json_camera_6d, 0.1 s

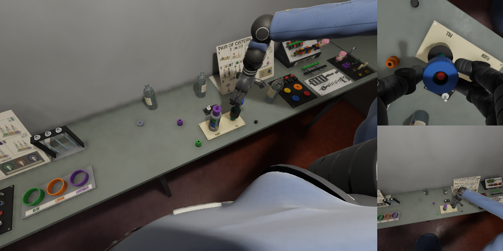R 259 -132 917, 0 54 84, -61 67 -42, 39, tips 0 -32 177, 15 29 178, -15 29 178. Base. Head -21 57. Camera 889, 0 -54 -84
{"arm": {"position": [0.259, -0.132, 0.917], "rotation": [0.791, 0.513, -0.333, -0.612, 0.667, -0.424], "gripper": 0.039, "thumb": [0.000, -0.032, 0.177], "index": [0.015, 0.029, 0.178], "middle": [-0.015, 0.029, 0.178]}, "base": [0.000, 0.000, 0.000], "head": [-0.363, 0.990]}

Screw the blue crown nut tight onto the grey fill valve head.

{"arm": {"position": [0.257, -0.132, 0.916], "rotation": [0.481, 0.736, -0.477, -0.877, 0.407, -0.256], "gripper": 0.024, "thumb": [0.000, -0.020, 0.173], "index": [0.015, 0.022, 0.175], "middle": [-0.015, 0.021, 0.175]}, "base": [0.000, 0.000, 0.000], "head": [-0.360, 0.989]}
